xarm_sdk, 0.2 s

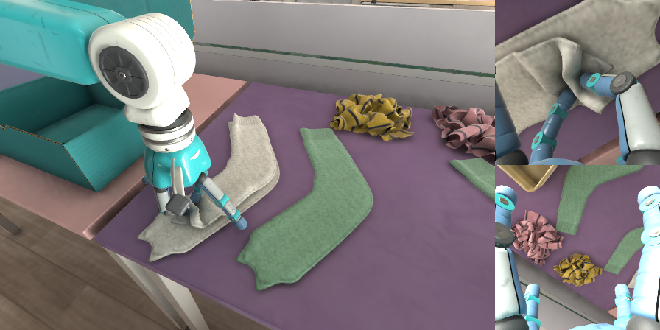R 477 -345 1174, 0 0 -100, 0 100 0, 126, tips 0 -73 123, 72 0 123, 0 72 123, -72 0 123. L 319 198 816, 1 1 -100, -99 11 -1, 11, tips 0 13 123, 95 0 109, 0 -11 122, -92 0 113. Base. Head 22 42. Camera 154 31 1090, 69 28 -67, 37 -93 0
right.set_servo_cartesian([476.6, -345.2, 1173.9, -179.9, 0.1, -179.9])
right.set_gripper_position(850)
right.move_thumb(0.0, -72.6, 123.2)
right.move_index(72.4, 0.0, 123.3)
right.move_middle(0.0, 72.4, 123.3)
right.move_ring(-72.4, 0.0, 123.3)
left.set_servo_cartesian([319.0, 197.5, 815.6, -179.5, 0.7, -96.3])
left.set_gripper_position(73)
left.move_thumb(0.0, 13.1, 122.8)
left.move_index(95.0, 0.0, 109.4)
left.move_middle(0.0, -11.1, 122.4)
left.move_ring(-91.5, 0.0, 112.6)
base.move(0.0, 0.0, 0.0)
head.move(21.9, 41.9)

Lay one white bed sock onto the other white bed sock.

right.set_servo_cartesian([476.8, -345.2, 1173.9, -179.9, 0.1, -179.9])
right.move_middle(0.0, 72.3, 123.3)
right.move_ring(-72.3, 0.0, 123.3)
left.set_servo_cartesian([316.1, 198.3, 814.4, -179.6, 0.7, -96.3])
left.set_gripper_position(431)
left.move_thumb(0.0, 40.2, 123.4)
left.move_index(95.8, 0.0, 109.2)
left.move_middle(0.0, -41.5, 123.4)
left.move_ring(-95.1, 0.0, 109.1)
